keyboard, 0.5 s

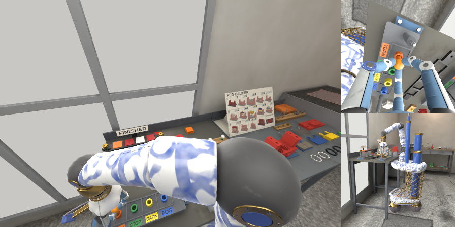R -198 522 162, -1 100 0, -13 0 99, 17, tips 0 -15 145, 15 9 146, -15 9 145. Base. Head -4 34. Camera 1464, 0 56 83, 100 0 0

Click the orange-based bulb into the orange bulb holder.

> f20 z8
